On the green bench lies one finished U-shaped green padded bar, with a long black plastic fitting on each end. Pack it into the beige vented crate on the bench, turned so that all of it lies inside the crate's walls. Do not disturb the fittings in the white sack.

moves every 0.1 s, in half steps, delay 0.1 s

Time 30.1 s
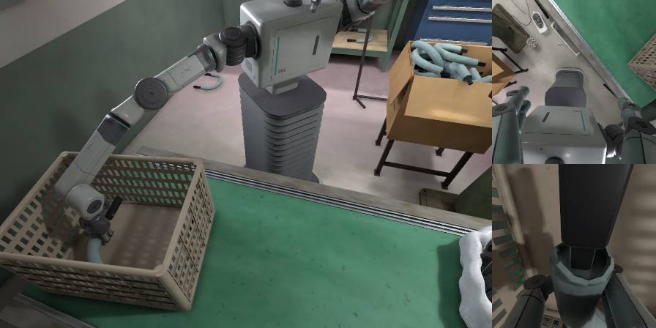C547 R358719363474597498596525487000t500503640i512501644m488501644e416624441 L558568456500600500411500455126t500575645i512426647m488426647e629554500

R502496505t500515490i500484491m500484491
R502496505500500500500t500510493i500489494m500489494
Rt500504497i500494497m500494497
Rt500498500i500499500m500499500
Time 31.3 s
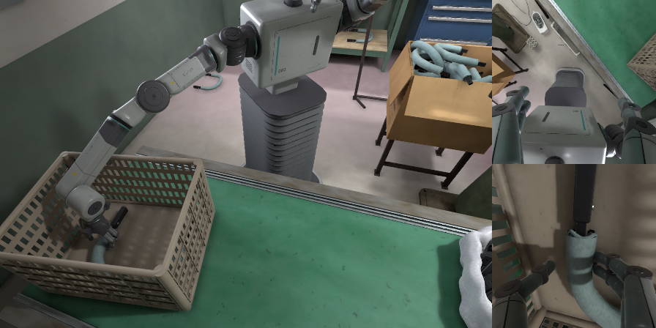C547 R358719364473596498596526487059t500462646i512537647m488538647e417625440 L558568456500600500411500455126t500575645i512426647m488426647e629553501

Rm500498500
hold
Rm500498500
hold
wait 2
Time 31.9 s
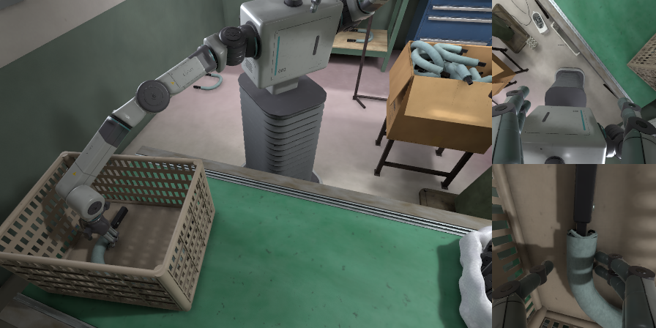C547 R358719364473596498596526487061t500461646i512538647m488539646e417625440 L558568456500600500411500455126t500575645i512426647m488426647e629553500

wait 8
R504490505
R505480503
R509462505
R513438505
R520414501498500499500
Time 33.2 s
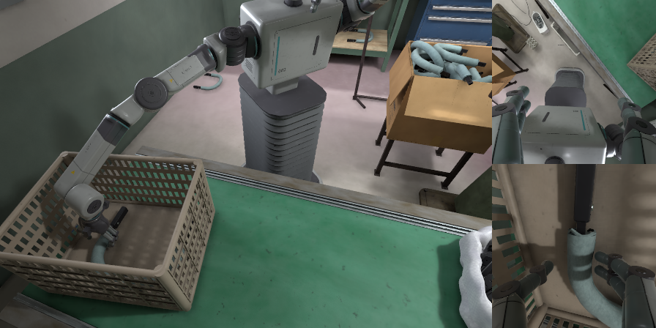C547 R359716364473596498596526487061t500461646i512538647m488538646e415622442 L558568456500600500411500455126t500575645i512426647m488426647e629553501

R525398499
R529392501499500497500
R531390500499500497500
R531390500499500497500
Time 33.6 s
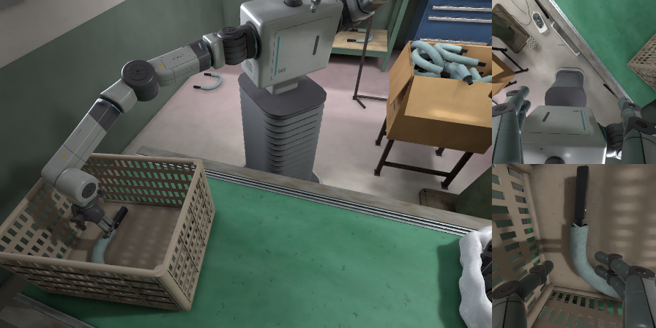C547 R363697363474597497596525487061t500461646i512538647m488538646e408614451 L558568456500600500411500455126t500575645i512426647m488426647e629553501

R532390498498500499500
R531392500496500498500
R532394498
R532392498496500498500
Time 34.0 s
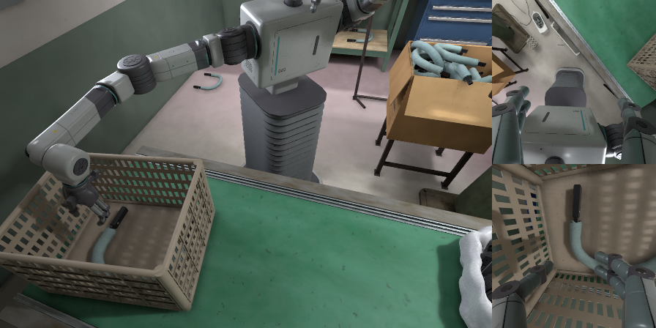C547 R370675362476597495596523486061t500461646i512538647m488538646e404613458 L558568456500600500411500455126t500575645i512426647m488426647e629554500

R532390498496500498500
R530392499496500498500
R528394498496500498500
R523402498
